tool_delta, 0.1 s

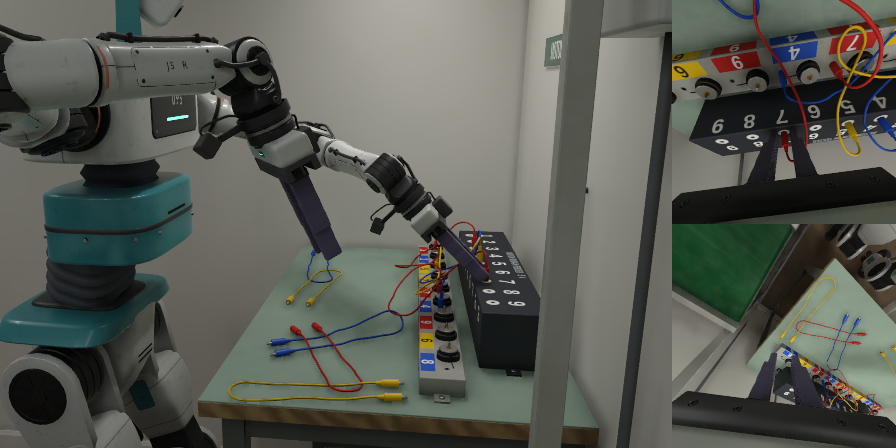R -13 220 825, 39 91 16, -37 0 93, 26. L 274 354 1136, 70 71 -9, 13 0 99, 22. Base. Camera 1251, 0 22 97, 100 -1 0

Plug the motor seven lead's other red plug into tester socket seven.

R500500500 L499500500500500500501 B500500500
